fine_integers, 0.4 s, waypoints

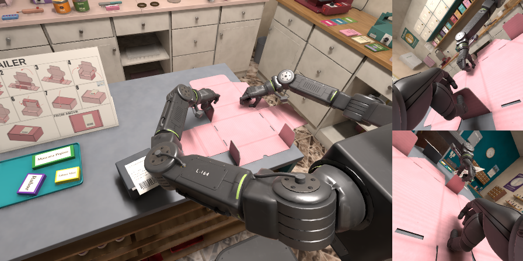R 613 -83 8, 10 31 -95, 28 90 33, 15, tips 14 20 91, 14 59 91, 5 37 63, -8 33 56, -18 33 50. L 608 94 60, 13 -38 -92, -30 87 -40, 9, tips 17 -26 88, 14 -58 92, 5 -36 63, -8 -33 55, -18 -32 50. Base. Camera 3 441 685, 60 -28 -75, -37 -93 5
61288,-8333,767,4544,30150,5048,1494,1414,2008,9066,1432,5874,9115,476,3650,6268,-843,3346,5590,-1828,3325,5017,60753,9357,6024,-5031,29726,-6208,922,1654,-2550,8845,1446,-5842,9164,481,-3622,6277,-846,-3334,5509,-1787,-3250,4975,0,0,0

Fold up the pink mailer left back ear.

61264,-8248,-166,4497,30130,5337,1390,1376,2083,9084,1346,5843,9181,472,3656,6272,-854,3425,5548,-1810,3326,5019,60958,4352,2420,-5094,30261,-4372,1538,1487,-1921,9102,1446,-5851,9169,481,-3624,6287,-849,-3341,5485,-1721,-3254,5027,1,6,-1
